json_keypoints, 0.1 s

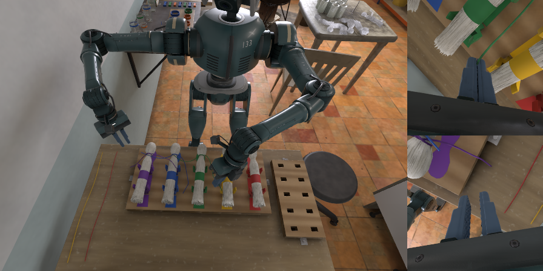R 417 -404 90, 20 20 -96, 64 -77 -3, 14. L 584 -42 116, 24 -33 -92, -45 80 -40, 0. Base. Camera 838 -95 771, -56 1 -83, -2 100 2
{"right": {"points": [392.9, -428.5, 205.0, 406.4, -390.9, 90.6, 428.1, -417.1, 89.6]}, "left": {"points": [556.1, -2.6, 226.2, 579.8, -33.8, 112.4, 588.8, -49.7, 120.4]}, "base": [0.0, 0.0, 0.000]}

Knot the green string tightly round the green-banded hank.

{"right": {"points": [382.1, -454.6, 193.3, 400.5, -420.1, 78.6, 417.7, -449.4, 77.6]}, "left": {"points": [555.9, -2.5, 225.9, 579.5, -33.7, 112.1, 588.6, -49.6, 120.1]}}
